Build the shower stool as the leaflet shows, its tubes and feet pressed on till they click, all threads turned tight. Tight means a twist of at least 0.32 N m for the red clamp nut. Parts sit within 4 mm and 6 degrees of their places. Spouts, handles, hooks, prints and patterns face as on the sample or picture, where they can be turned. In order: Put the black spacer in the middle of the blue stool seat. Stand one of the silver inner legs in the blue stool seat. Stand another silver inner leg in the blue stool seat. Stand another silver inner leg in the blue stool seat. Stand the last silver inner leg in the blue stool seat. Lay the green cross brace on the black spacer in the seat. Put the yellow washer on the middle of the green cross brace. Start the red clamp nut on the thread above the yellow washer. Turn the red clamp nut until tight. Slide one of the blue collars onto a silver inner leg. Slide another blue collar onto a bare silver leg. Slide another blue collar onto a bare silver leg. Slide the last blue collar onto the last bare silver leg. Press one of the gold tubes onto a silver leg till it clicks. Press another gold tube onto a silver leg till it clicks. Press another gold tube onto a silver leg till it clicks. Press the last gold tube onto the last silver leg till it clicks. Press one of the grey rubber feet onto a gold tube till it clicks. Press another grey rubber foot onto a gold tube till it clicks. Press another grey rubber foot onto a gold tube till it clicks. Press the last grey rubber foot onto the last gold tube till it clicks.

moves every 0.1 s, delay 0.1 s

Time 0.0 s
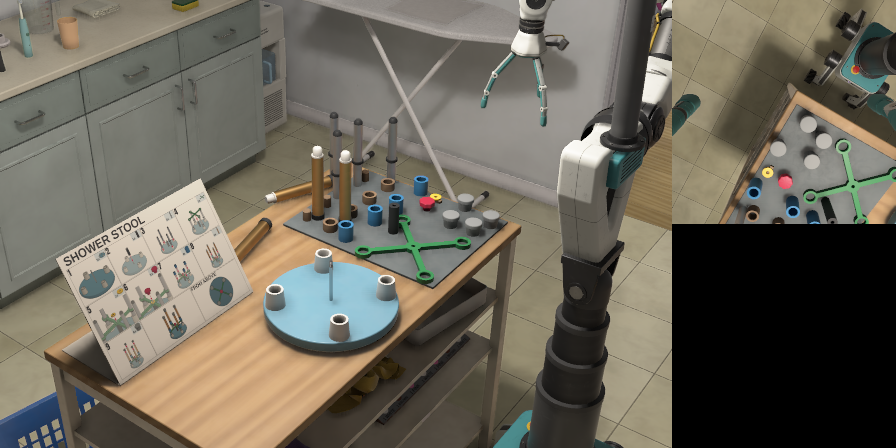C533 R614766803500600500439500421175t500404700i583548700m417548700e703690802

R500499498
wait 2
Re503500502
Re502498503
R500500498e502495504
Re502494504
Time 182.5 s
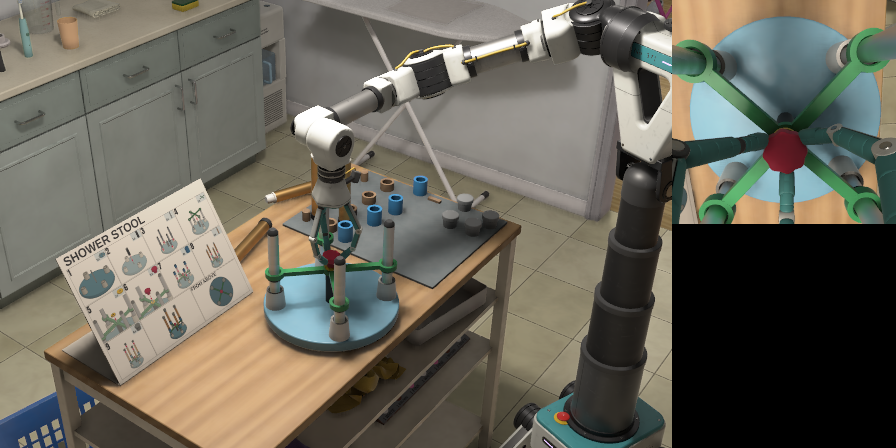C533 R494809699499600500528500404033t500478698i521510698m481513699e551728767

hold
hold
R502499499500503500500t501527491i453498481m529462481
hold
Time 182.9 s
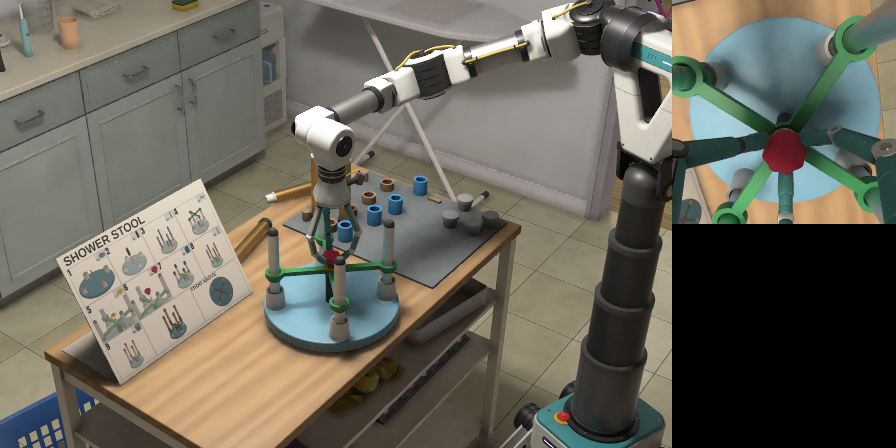C533 R494809699499600500518500402033t500478698i521510698m481513699e552729767

hold
R502499499500498500500t501514496i476495492m518484493
R502499499500493500500t500500499i500500501m500500501
R502499499500491500500t500499500i501501500m499500500
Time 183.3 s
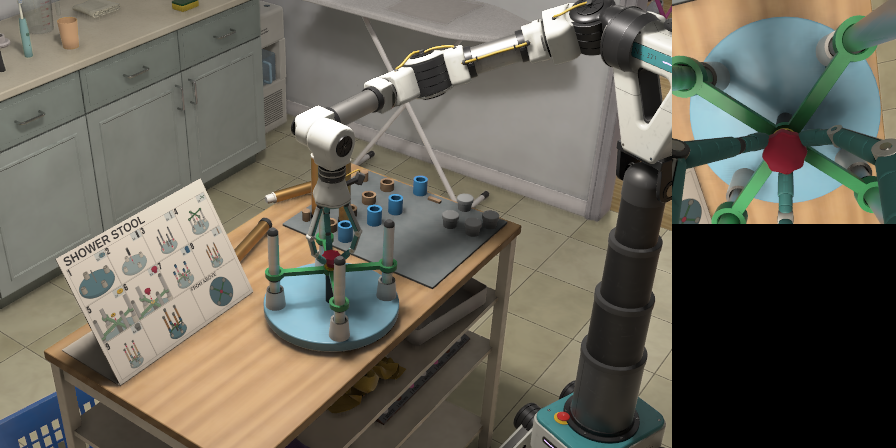C533 R494809699499600500522500402035t500477698i522509699m481514699e552729767

R502499500500491500500t500499500m498500500
R502495500t500499500i501502499m498500499
R502490500t500498500m498501500
R501487499t500491501i506505501m493504500
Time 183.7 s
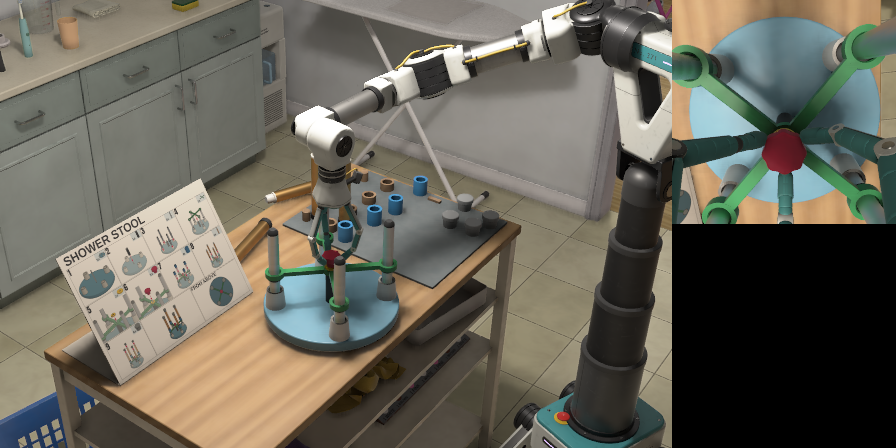C533 R494808699499600500530500405040t500474698i524511698m477515699e551728768

R501487500t500492501i506505501m493503500
hold
R502494500i502502500
R502497499t500499500
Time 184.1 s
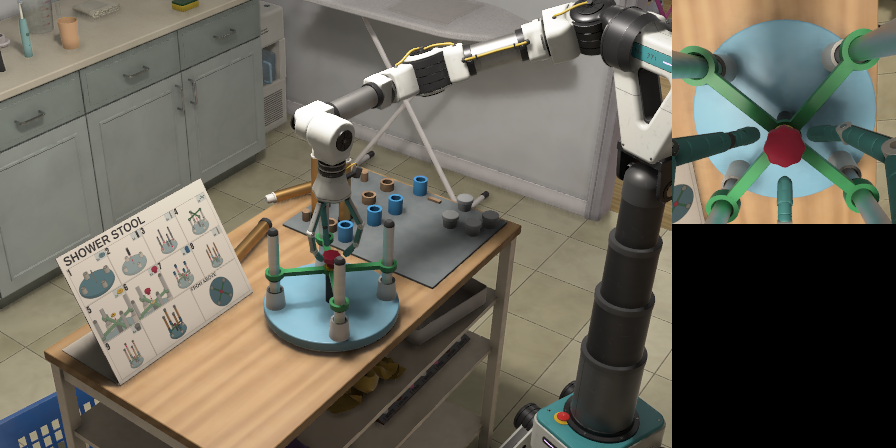C533 R494805699499600500530500404055t500466699i530516699m471518699e551727768

hold
hold
R502488499
R502476500
R501459500
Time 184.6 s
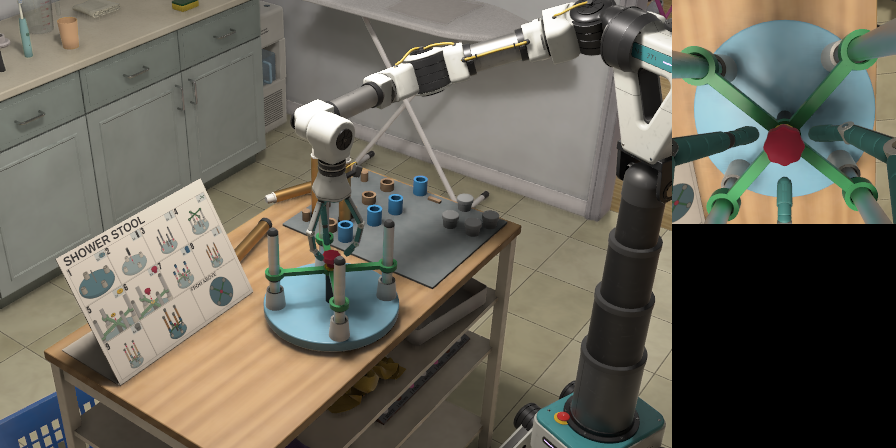C533 R494803698499600500530500404056t500466699i530517699m471518699e551726768

R502448500
R501441500
R502442500
R502452500
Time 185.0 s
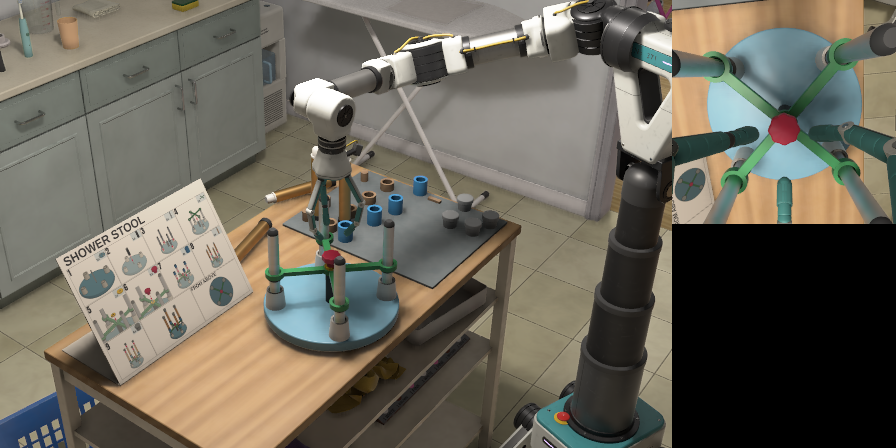C533 R494786698499600500530500404056t500466699i530517699m471518699e549718770

R502464499
R502479500
R502489500
hold
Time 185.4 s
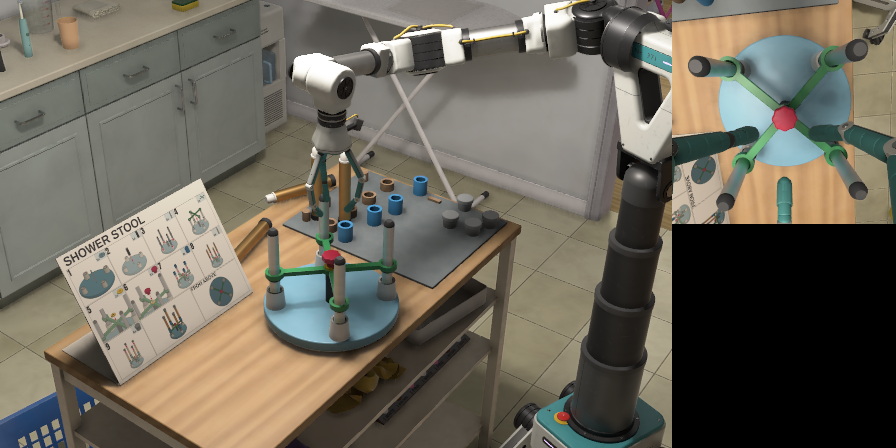C533 R494775698499600500530500404056t500466699i530517699m471518699e548715769

hold
hold
B501500501
B510499511
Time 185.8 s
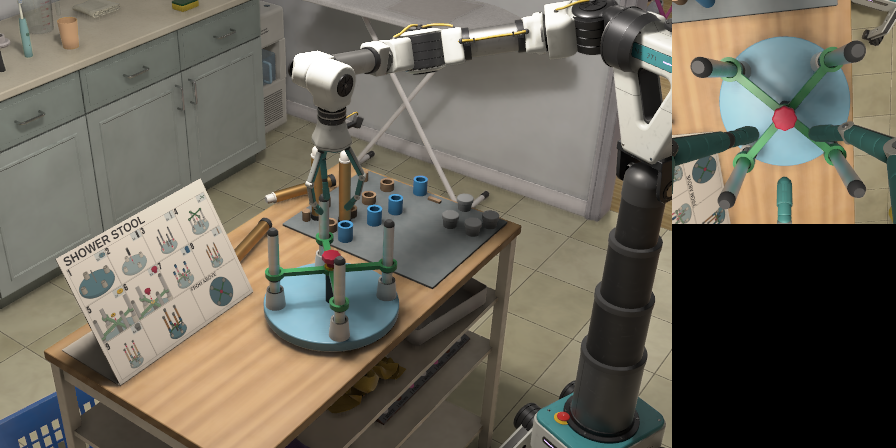C533 R494775698499600500530500405056t500466699i530517699m471518699e548715769

B525498528
B538498543
B544498549
B541499545
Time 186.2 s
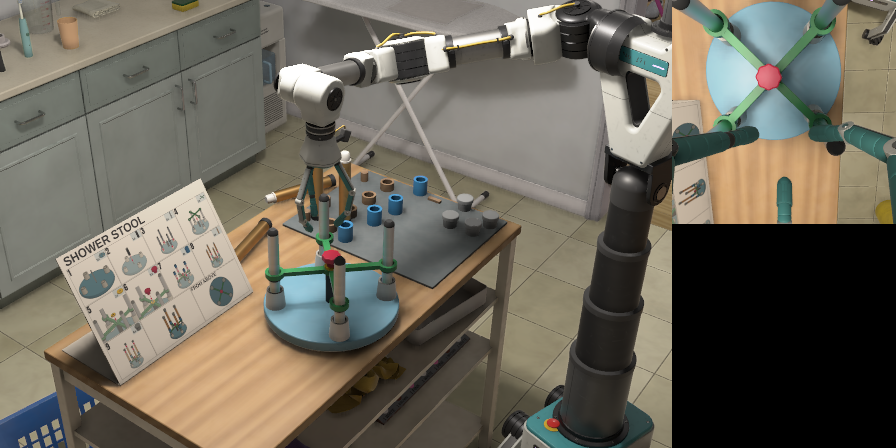C533 R485775671500600500540500408056t500466699i530517699m471518699e531715747

B529499532
B512500514
hold
hold
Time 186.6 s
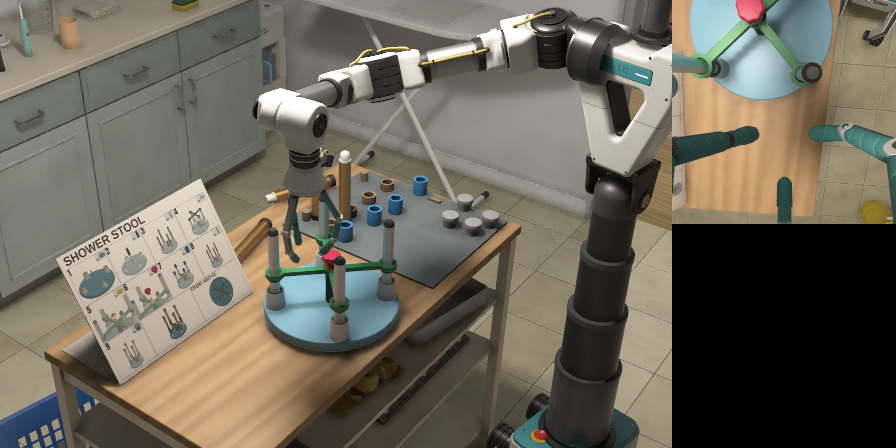C533 R483774657499600500545501411056t500466699i530517699m471518699e523714735

hold
hold
R500500498
hold
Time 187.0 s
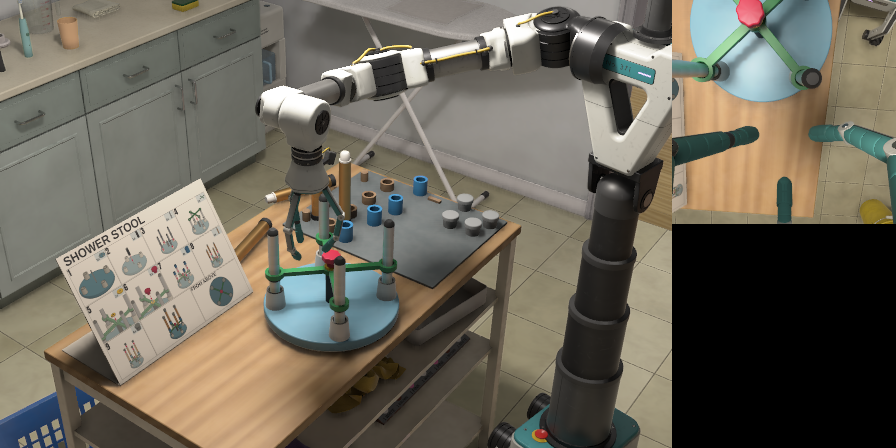C533 R482775656500600500545500411056t500466699i530517699m471518699e523715735

hold
hold
R502498501
R504493506
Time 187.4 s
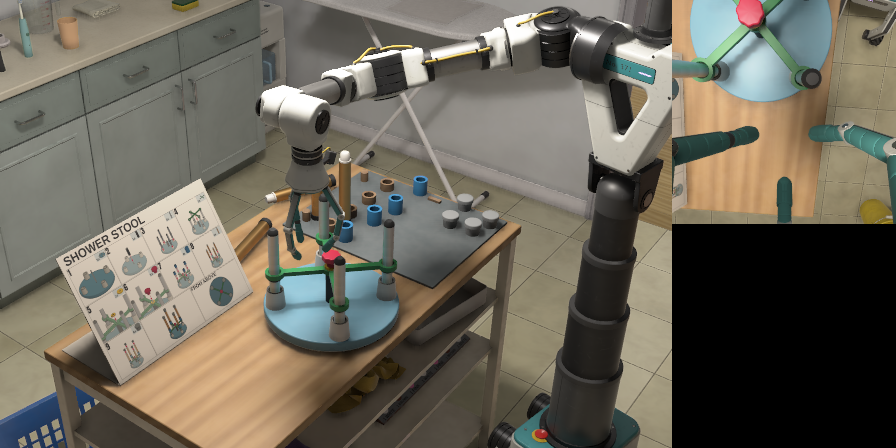C533 R482775656499600500545500411056t500466699i530517699m471518699e523715735

R506488514
R510492529
R514500543
R518508555
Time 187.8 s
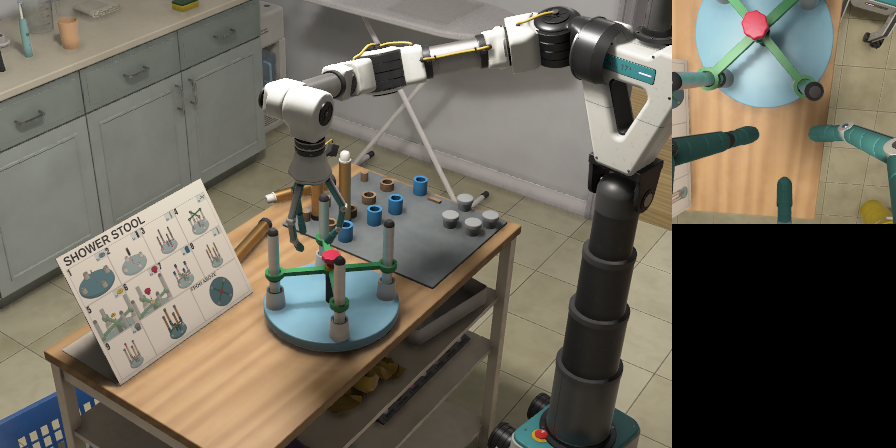C533 R484773665499600500545501411056t500466699i530517699m471518699e523715745

R520512561
R521513563
R522513563
R522512563
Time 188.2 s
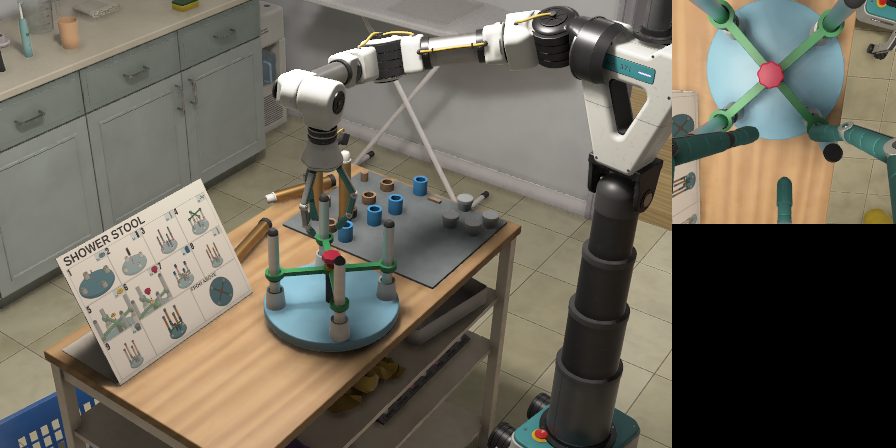C533 R491778688499600500545500411056t500466699i530517699m471518699e526716767

R522512563
R521512563
R521512563
R521512563
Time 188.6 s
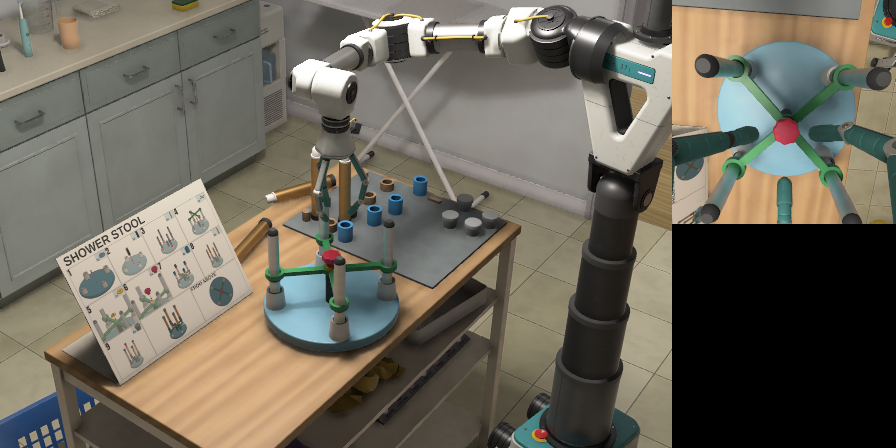C533 R498783710499600500545500411056t500466699i530517699m471518699e534711789

R521513564
R521513563
R521512563
R521512563500500499500
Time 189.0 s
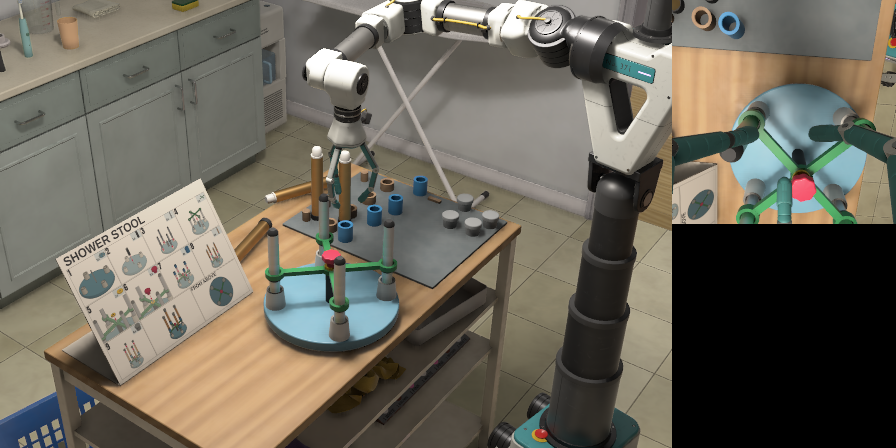C533 R504788732499600500545500411056t500466699i530517699m471518699e546699807

R521512563
R521512564
R521512563e537459524
R520512563e536464521
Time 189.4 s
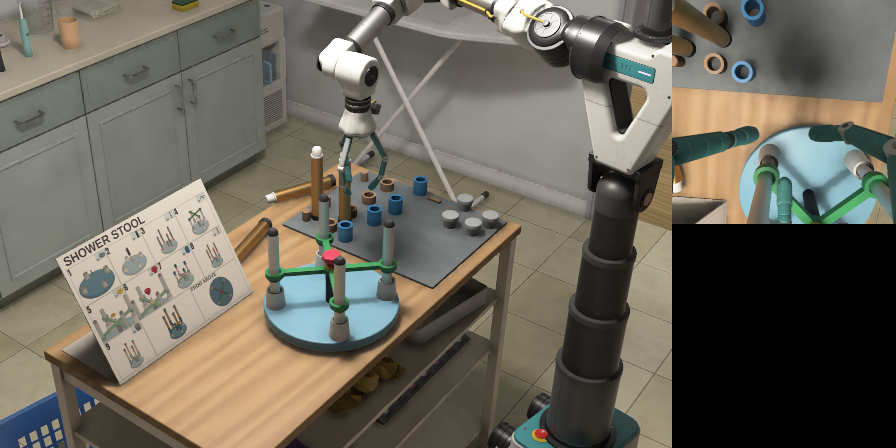C533 R510792752499600500546500411056t500466699i530517699m471518699e559683818

R521513563e536467518
R521513564e533471514
R521515563e531475512
R520520560e524484509
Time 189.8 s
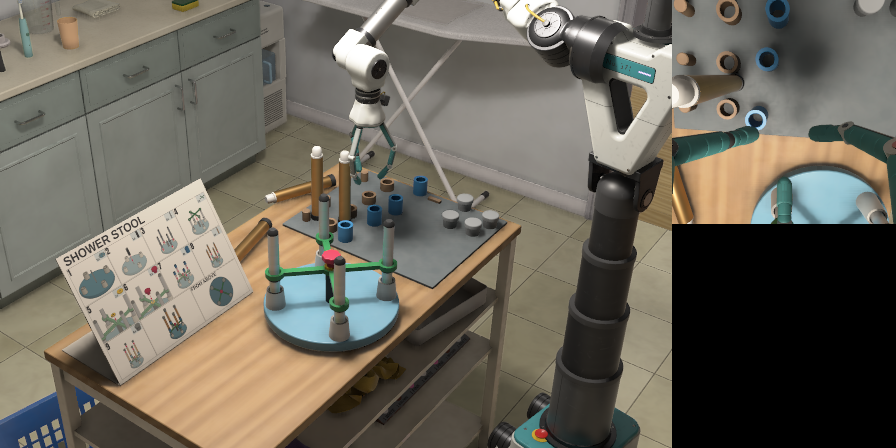C533 R517797773500600500546500411056t500466699i530517699m471518699e570672823

R518529556e516494507
R515541546
R511551535
R507556521
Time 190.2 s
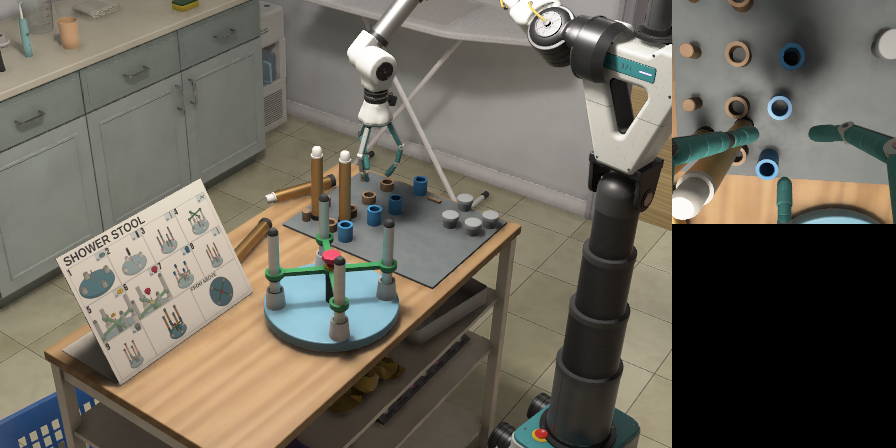C533 R522810790500600499545500411056t500466699i530517699m471518699e573672825

R504554510
R502544503
R502532500
R502518499
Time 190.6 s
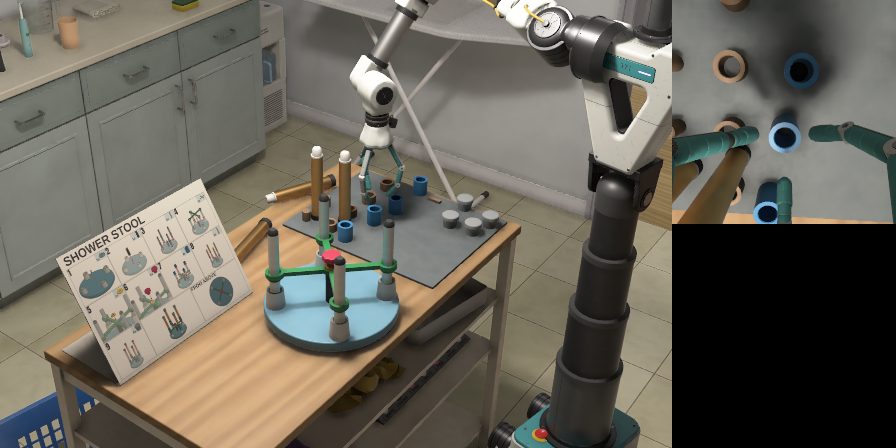C533 R522826793500600500545500411056t500466699i530517699m471518699e566680822

hold
hold
hold
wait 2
R501499498
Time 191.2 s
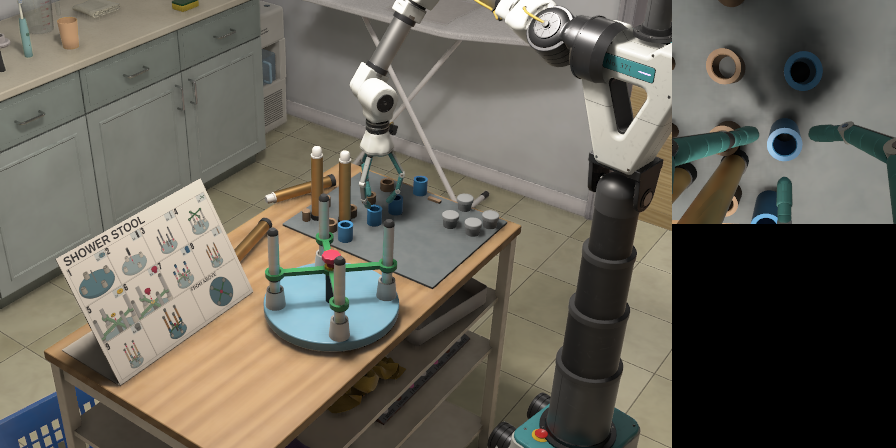C533 R522829793500600500545500411056t500466699i530517699m471518699e565681822

R501499497
hold
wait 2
R501508498
R500518497
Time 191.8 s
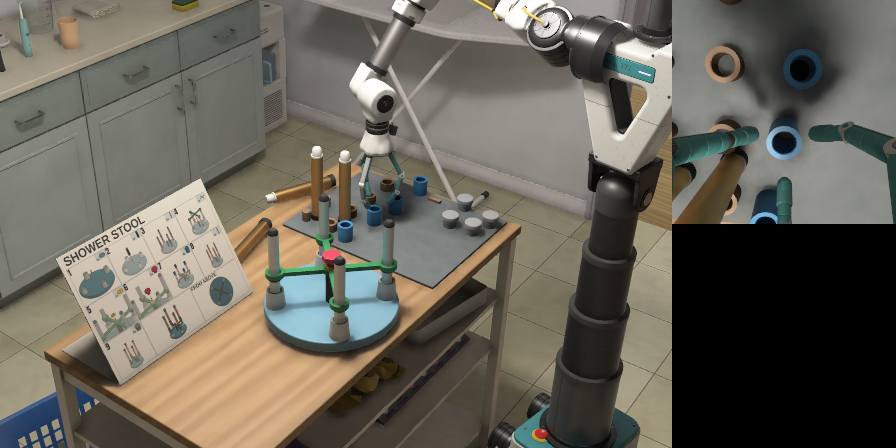C533 R522829793500600500545500411056t500466699i530517699m471518699e564682822

R501524497
R501524497
R502516499
R502507499
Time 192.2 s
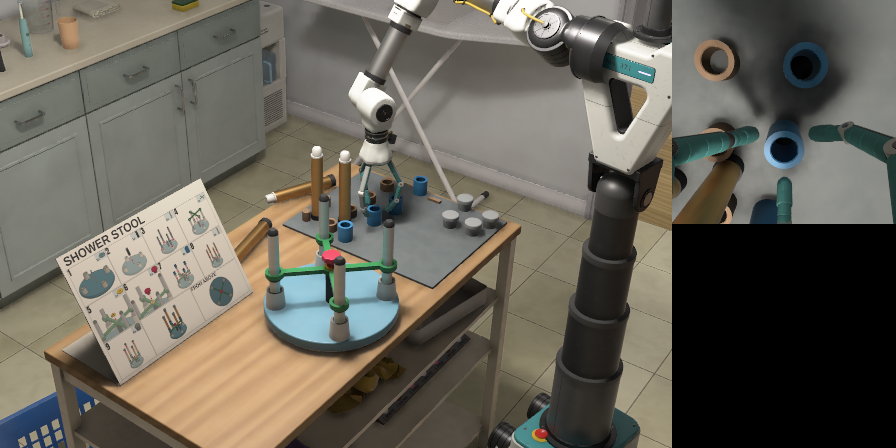C533 R522837792500600500545500411056t500466699i530517699m471518699e560687819

hold
hold
Rt500502500i498499500m502498500
Rt500508500i493497500m507496500
Rt500501500i499500500m501499500
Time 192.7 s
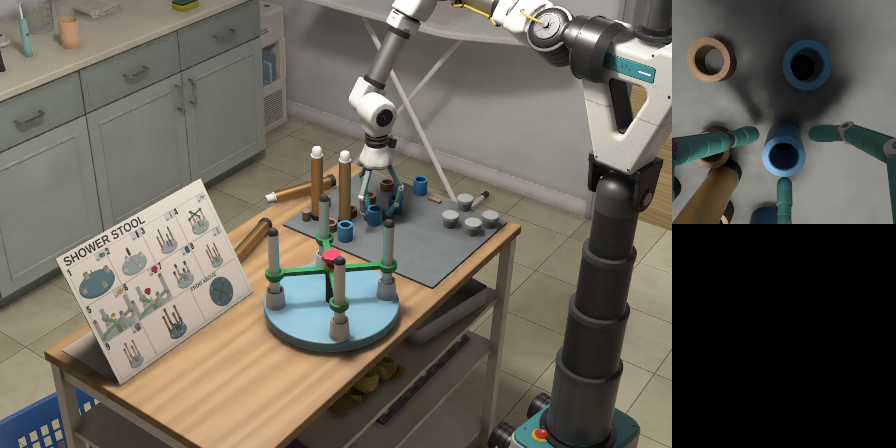C533 R522838792500600500545500411050t500469699i527515699m473516699e560688819

Rt500511497i485492496m514492496
Rt500502500i499499500m501499500
Rt500503501i498499501m502499501
Rt500508499i489494498m511493498
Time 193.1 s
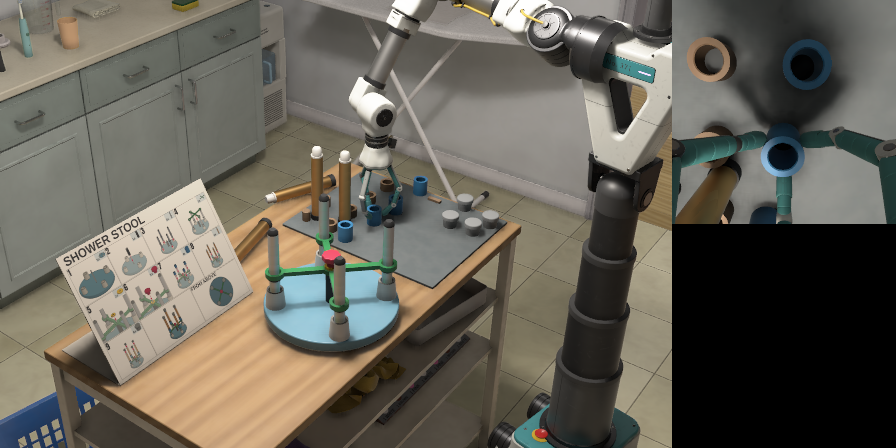C533 R522838792500600500545500411039t500474699i522513699m478513699e560688819

Rt500526491i467481486m533481486
Rt500540483i452472473m548472473
Rt500533487i458476479m542476478
Rt500528489i462477481m539477481
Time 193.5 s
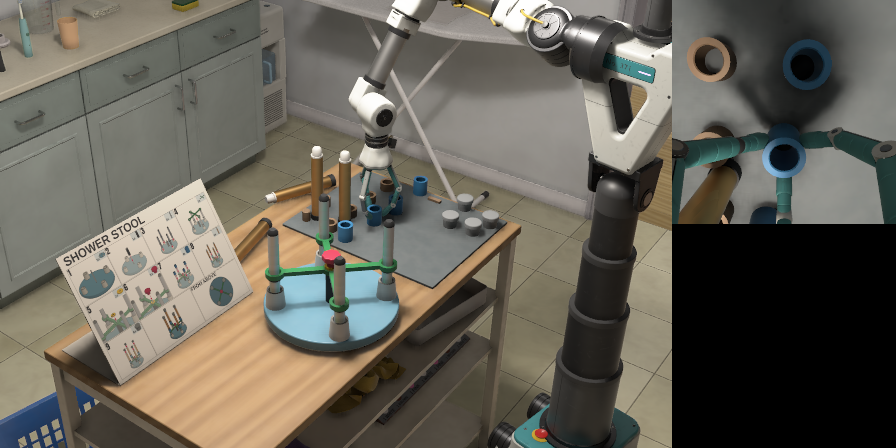C533 R522838792500600500545500411031t500479697i519512698m481512698e560688819

Rt500526491i465478483m536478483
Rt500524492i466479485m534479484
Ri467479485m534480485
Rt500523492i468480485m533481485
Rt500522493i468480486m532481486
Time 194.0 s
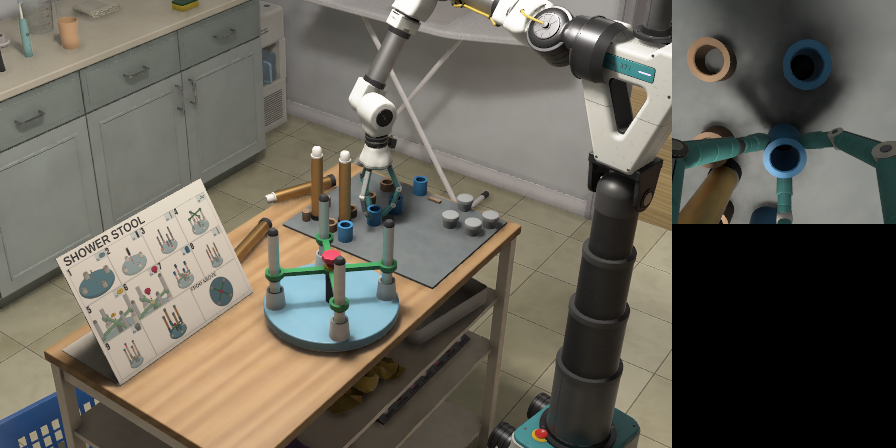C533 R522838792500600500545500411032t500478697i519512698m481512698e560688819

hold
R501493499
R501484499
R501470499e514486508
R502456498t500522493i469481486e521478511
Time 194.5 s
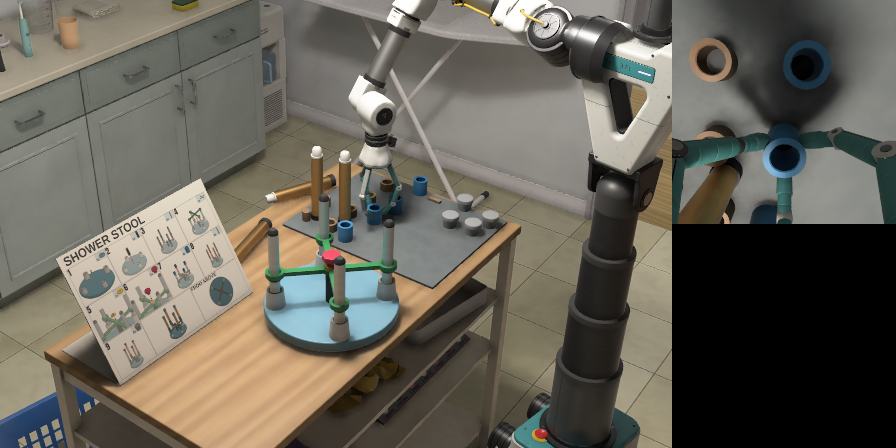C533 R522835792500600500545500411032t500478698i519512698m481512698e562685820

R502444498e528472513
R501437497
R499434493
R495434488
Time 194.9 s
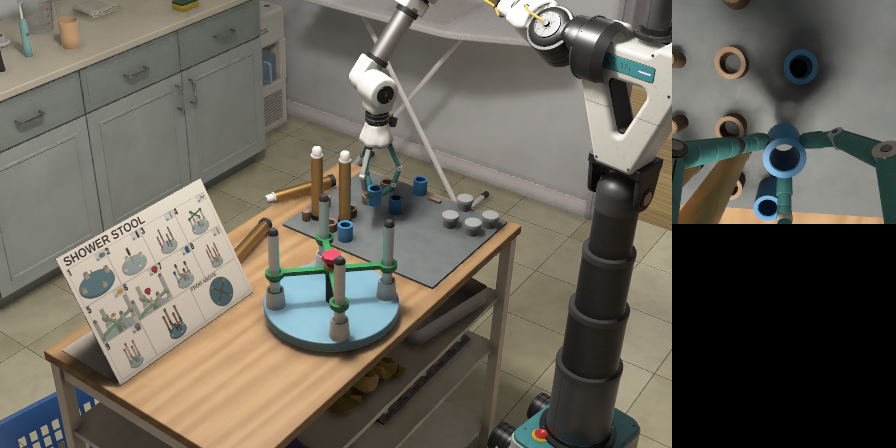C533 R522814792499600500545500411032t500478698i519512698m481512698e572674825

R491436481
R486440474e511489502
R481446466
R476452460
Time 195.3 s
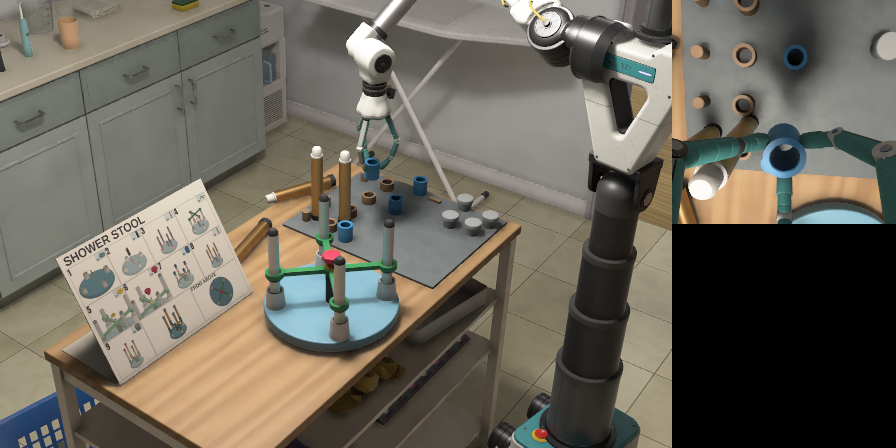C533 R518795785499600500545500411032t500478698i519512698m481512698e577667825

R472461454
R469468449
R468475446
R467480444
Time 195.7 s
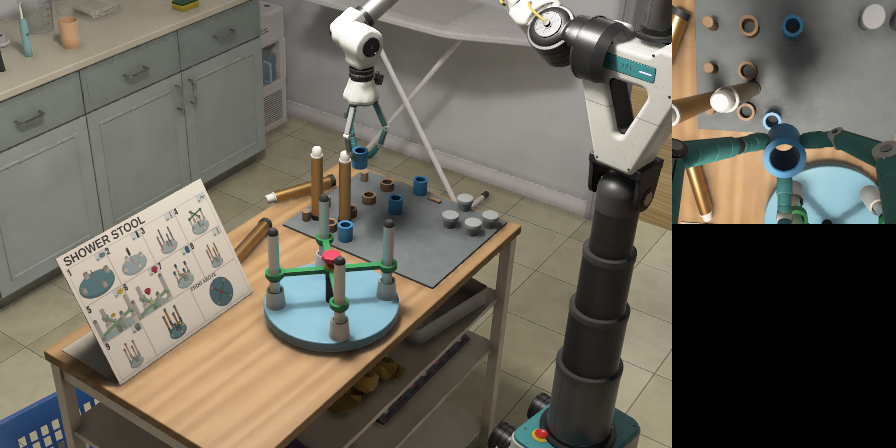C533 R507781768500600500546500411032t500478698i519512698m481512698e568672822

R467483444
R467484443500500500500t500521494m532482486
R467483443
R467483443
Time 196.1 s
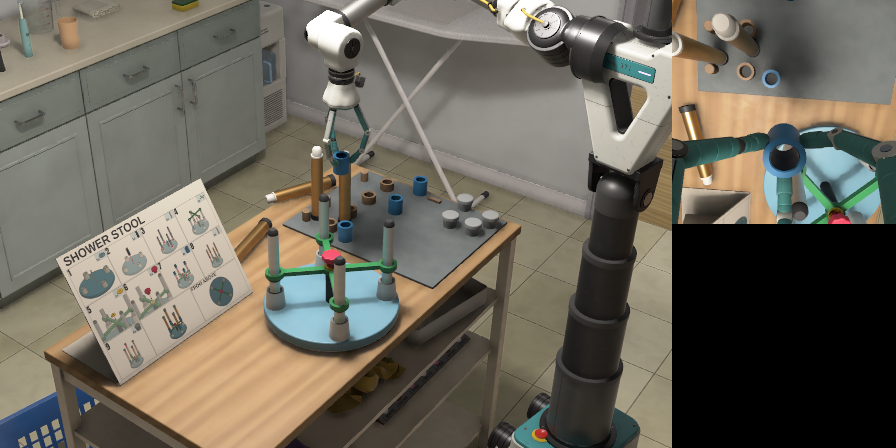C533 R497777751500600500546500411032t500478698i519511698m481511698e553687814

R467483444i469482487m531482487
R468484444m530483487e461550453
R468484444t500521494i470483487
R468483443t500520494
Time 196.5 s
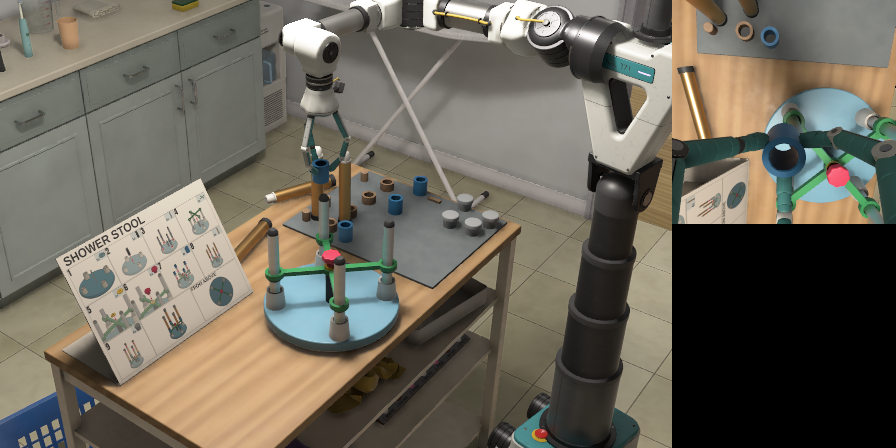C533 R485772732501600500545499411032t500477698i519511698m481511698e539706798

R468483443
R468483444
R468485444
R468489444
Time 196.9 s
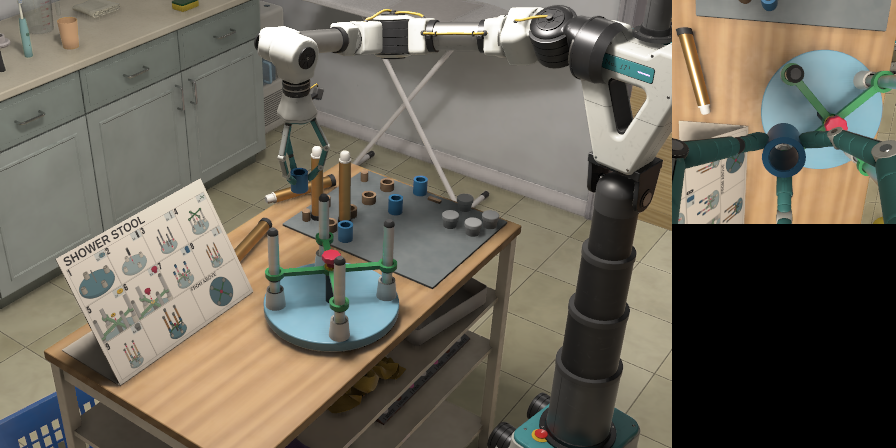C533 R471766710501600500545499411032t500477698i519511698m481511698e529713776

R471501449
R477518459
R485528473
R493530486
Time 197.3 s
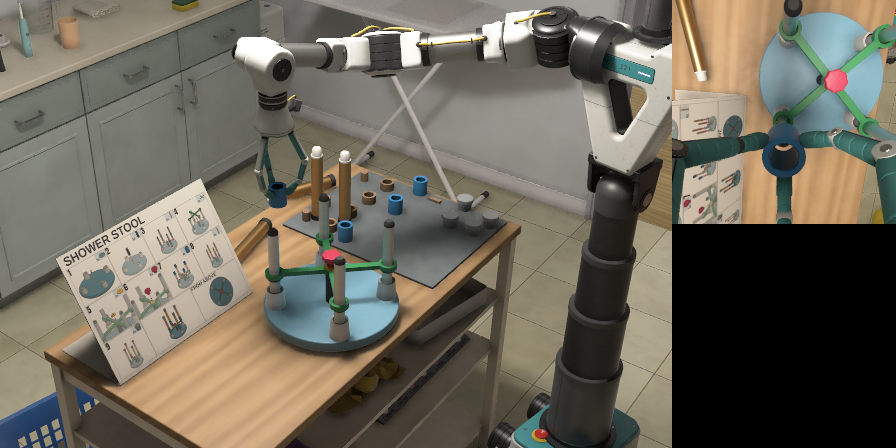C533 R462770694501600500546500411032t500477698i519511698m481511698e524714757

R498522495
hold
hold
hold
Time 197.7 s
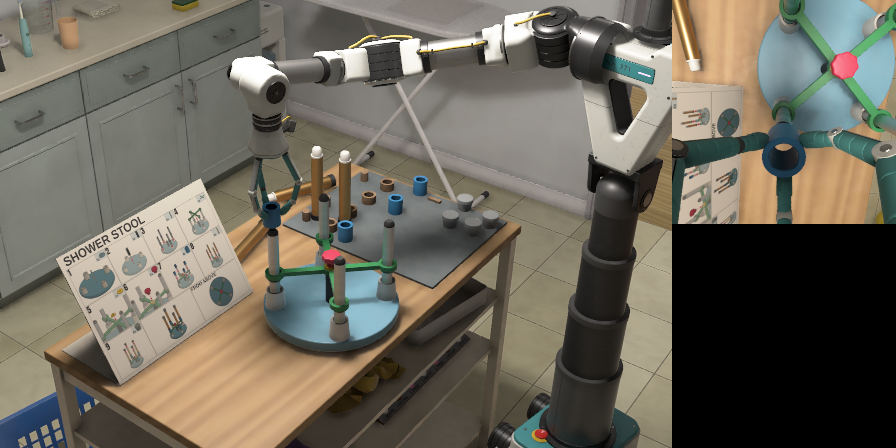C533 R461776693500600500546500411032t500477698i519511698m481511698e524716756

hold
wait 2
R503498501
R503498502
hold
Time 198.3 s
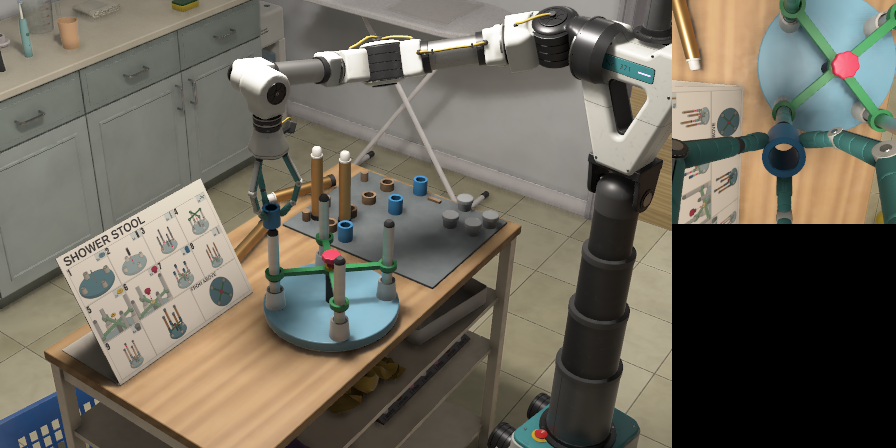C533 R462776693500600500546500411032t500477698i519511698m481511698e524716757

hold
hold
hold
R502503500499500500500
R503508501
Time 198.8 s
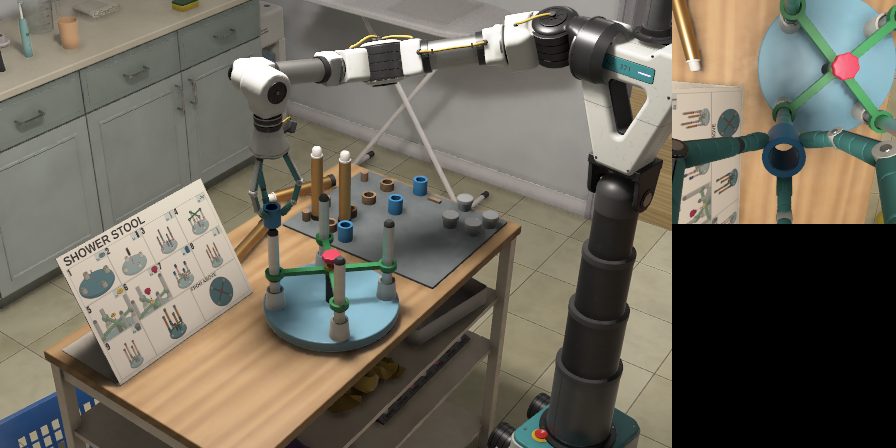C533 R462776694500600500546500411032t500477698i519511698m481511698e524717757

R503511501
R502513501
R502518500
R502524499
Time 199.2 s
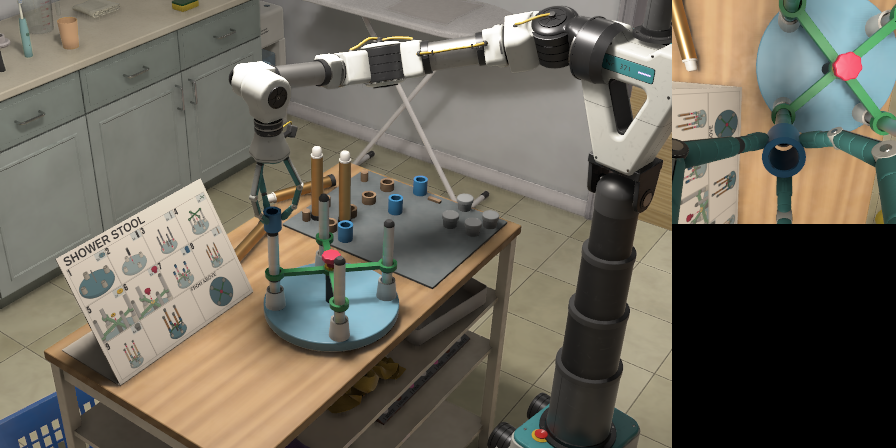C533 R462781694500600499546499411032t500477698i519511698m481511698e525719758

R502533500
R502541500
R502545500499500501500
R502544500
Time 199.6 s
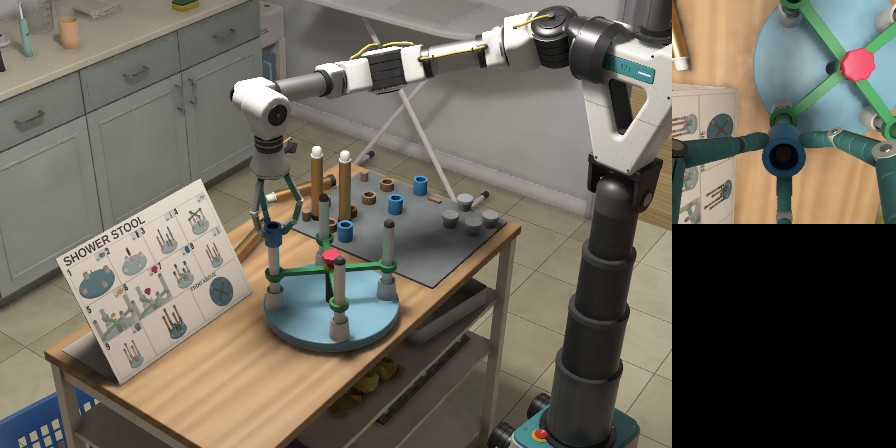C533 R462793694500600499546499411032t500477698i519511698m481511698e526724757

R502536500
R502527500
R502519500
R502513500
